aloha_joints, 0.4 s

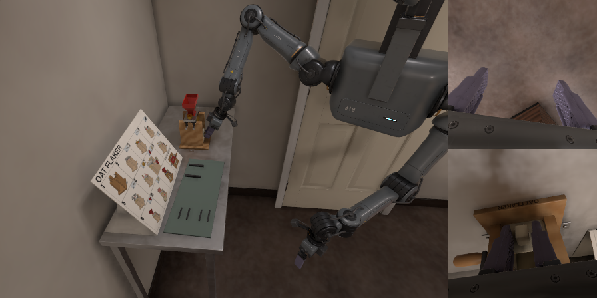R joints 10 121 -66 122 -21 -23 160, 236 -654 904, 24 -41 -88, 86 51 0, 28. L joints 14 -9 -25 76 -23 -90 121, 461 -10 715, 2 -4 -100, -95 30 -3, 94. Torso joints 414. Base. Camera 1033 -8 1623, -64 -44 -63, -57 82 0
[0.249, -0.150, -0.432, 1.319, -0.395, -1.570, 2.114, 1.00, 0.181, 2.117, -1.160, 2.131, -0.366, -0.403, 2.788, 0.30, 0.414, 0.000, 0.000, 0.000]

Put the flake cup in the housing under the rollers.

[0.249, -0.150, -0.431, 1.322, -0.395, -1.573, 2.113, 1.00, 0.191, 2.230, -1.147, 2.228, -0.375, -0.379, 2.831, 0.30, 0.413, 0.000, 0.000, 0.000]
